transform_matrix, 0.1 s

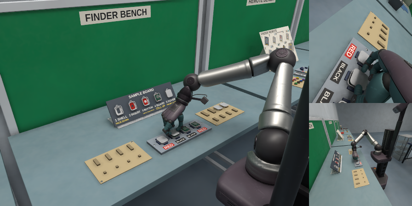R 439 97 24, 0 0 -100, 0 100 0, 17, tips 17 24 106, 17 69 108, 6 45 64, -10 42 57, -22 41 52. Base. Camera -222 682 625, 72 -53 -46, -60 -80 -1
matrix: -1.000 -0.004 0.002 0.439 -0.004 1.000 -0.002 0.097 -0.002 -0.002 -1.000 0.024; gripper: 0.017; thumb: 0.017 0.024 0.106; index: 0.017 0.069 0.108; middle: 0.006 0.045 0.064; ring: -0.010 0.042 0.057; little: -0.022 0.041 0.052
base: 0.000 0.000 0.000

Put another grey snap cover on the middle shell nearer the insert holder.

matrix: -1.000 -0.003 -0.003 0.439 -0.003 1.000 0.001 0.096 0.003 0.001 -1.000 0.017; gripper: 0.015; thumb: 0.017 0.025 0.106; index: 0.017 0.068 0.108; little: -0.021 0.040 0.052
